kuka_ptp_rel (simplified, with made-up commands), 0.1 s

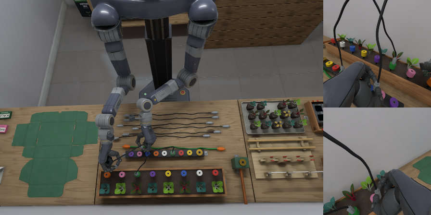R joints -7 29 17 83 2 -55 50, 675 -211 166, 53 53 -67, 70 -71 -1, 3, tips 18 34 106, 18 59 108, 6 45 63, -10 43 56, -22 42 51. L joints -28 28 -24 73 -37 -64 118, 576 -107 103, 52 -51 -69, -72 -69 -4, 3, tips 18 -33 106, 18 -58 108, 7 -45 65, -10 -42 58, -21 -41 52. Torso joints 658. Base. Camera 760 55 1143, -37 -4 -93, 2 100 -5

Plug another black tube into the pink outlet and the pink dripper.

R: PTP_REL {A1 -0.16, A2 0.90, A3 -0.01, A4 -3.05, A5 -0.54, A6 2.32, A7 0.50}
R: GRIP(0.2)
L: PTP_REL {A1 -0.82, A2 1.34, A3 -0.05, A4 -3.65, A5 -0.91, A6 1.22, A7 2.59}
L: GRIP(0.2)
L: SET_thumb({thumb_x 0.0, thumb_y -1.0, thumb_z -0.5})
L: SET_index({index_x 0.0, index_y 1.5, index_z -0.6})
L: SET_ring({ring_x 0.1, ring_y -0.3, ring_z -1.0})
